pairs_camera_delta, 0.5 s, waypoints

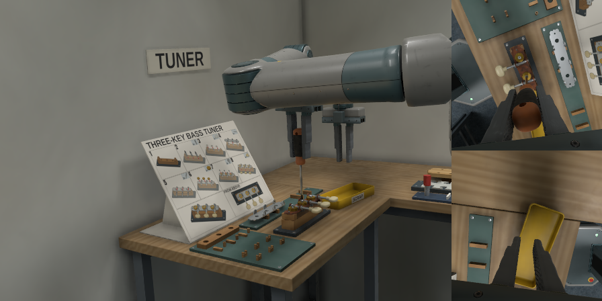R 388 25 1606, 7 98 18, 80 5 -59, 22. L 205 8 1355, 7 98 19, -67 -9 74, 33. Base. Camera 475, -6 -98 -19

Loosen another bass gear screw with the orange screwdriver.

R: position x=+0 y=+0 z=+0 | L: position x=+0 y=-4 z=+0 rotation rx=+3.8 ry=+62.2 rz=+11.7 grip=-10 | base forward=+0 left=+0 turn_left=+0.0
